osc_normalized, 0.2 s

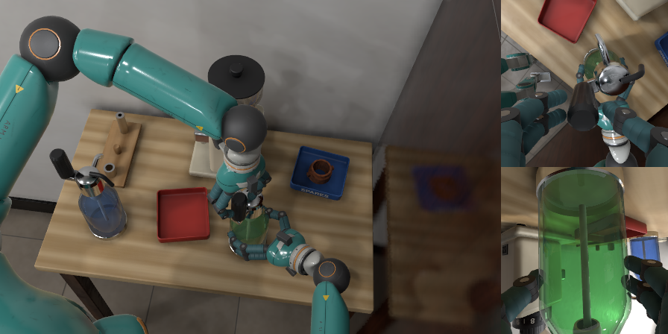R 514 91 100, -10 92 -38, -99 -11 0, 81, tips 0 -50 146, 12 49 147, -12 47 147. L 470 80 285, 0 0 -100, 99 -14 0, 38, tips 0 28 145, 12 -27 146, -12 -27 146. Base. Camera 165 -258 1142, 37 38 -85, 76 -64 4

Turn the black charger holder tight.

[0.000, 0.000, 0.000, 0.000, 0.000, 0.000, -0.06, 0.000, 0.000, 0.000, 0.000, 0.000, 0.000, 0.000, 0.000, 0.000, 0.000, 0.005, -0.004, -0.006, -0.012, 0.597, 0.41, 0.000, 0.000, 0.000, 0.000, 0.000, 0.000, 0.000, 0.000, 0.000, 0.000, 0.000, 0.000]
